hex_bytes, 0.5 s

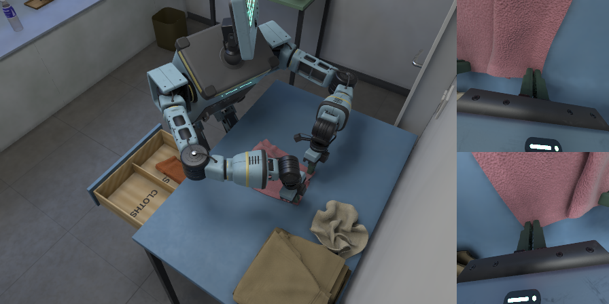R 222 1144 707, 23 97 6, 54 -18 82, 4. L 296 1145 837, -10 98 -15, 63 18 75, 4. Base. Camera 1962, -2 77 63, 100 3 0

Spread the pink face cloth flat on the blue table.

7FA7CA7F3800800800EF47F68517F9800800800EFA800800800
